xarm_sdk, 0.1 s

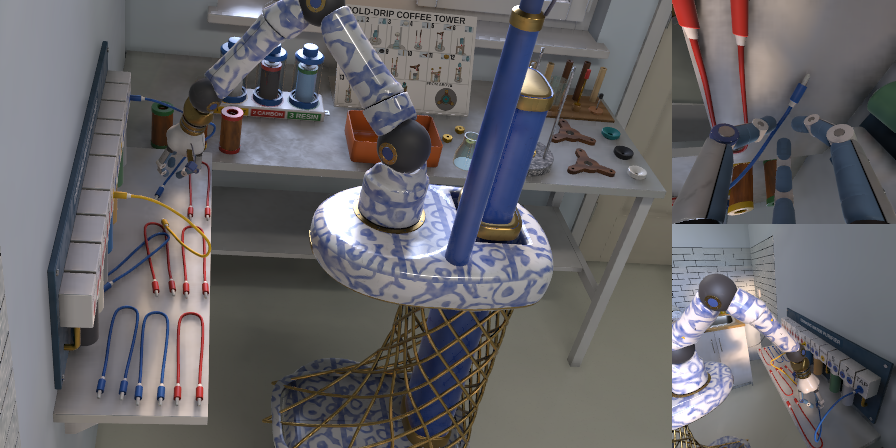R 532 -247 62, 26 -22 -94, 90 -31 32, 22, tips 0 -19 147, 16 9 147, -17 10 147. Base. Camera 508 1518 1253, -17 -79 -59, -98 11 14
arm.set_servo_cartesian([531.7, -246.9, 62.0, 161.2, 6.7, 68.7])
arm.set_gripper_position(131)
arm.move_thumb(0.0, -18.8, 146.9)
arm.move_index(16.0, 9.3, 146.7)
arm.move_middle(-16.9, 9.6, 146.5)
base.move(0.0, 0.0, 0.0)

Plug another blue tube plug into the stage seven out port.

arm.set_servo_cartesian([533.1, -247.6, 60.1, 160.9, 7.2, 68.7])
arm.set_gripper_position(129)
arm.move_thumb(0.0, -19.7, 146.8)
arm.move_index(16.3, 9.4, 146.8)
arm.move_middle(-16.6, 9.4, 146.4)
base.move(-0.1, 0.0, 0.0)
